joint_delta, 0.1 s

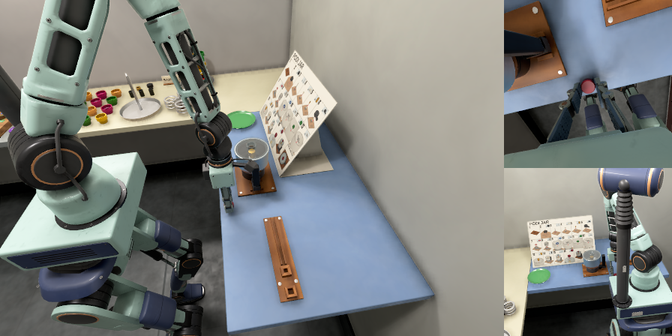R joints -36 33 -21 139 51 15 -32, 328 85 832, 0 0 -100, 0 -100 0, 30. Torso joints 387. Base. Camera 366 -386 1435, 7 71 -70, 99 -14 -5

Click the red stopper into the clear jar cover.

R492495491501494505506489 B500500500
